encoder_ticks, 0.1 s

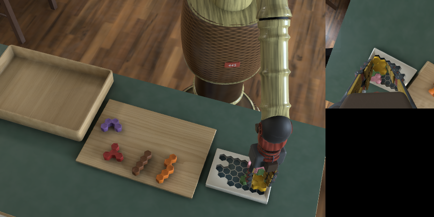R joints 0 51 6 77 0 46 -8, 747 -2 73, 0 -1 -100, 15 -99 1, 46. Torso joints 249. Camera 1428 -314 1350, -61 2 -80, 5 100 -1
2050,2624,2117,2924,2044,2571,1951,46,249

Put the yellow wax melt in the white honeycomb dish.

2050,2626,2118,2923,2044,2569,1951,38,249
